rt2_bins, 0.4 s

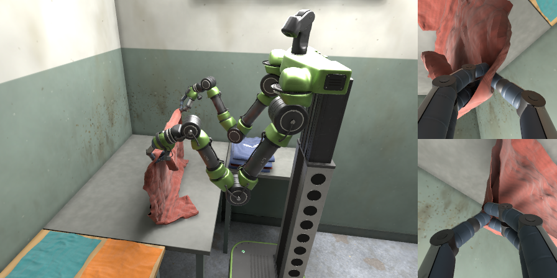R 604 -358 1199, 52 24 -82, -68 70 -22, 0, tips 0 -4 144, 12 4 146, -12 7 147. L 588 230 1199, 46 -30 -84, 84 47 29, 0, tips 0 7 145, 12 -6 147, -12 -6 147. Base. Camera 266 1110 1760, 10 -88 -46, -99 -12 2

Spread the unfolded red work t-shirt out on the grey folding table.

0 148 128 108 125 132 130 255 128 128 128 128 128 128 128 128 128 148 127 108 131 135 128 255 128 128 128 128 128 128 128 128 128 128 128 128
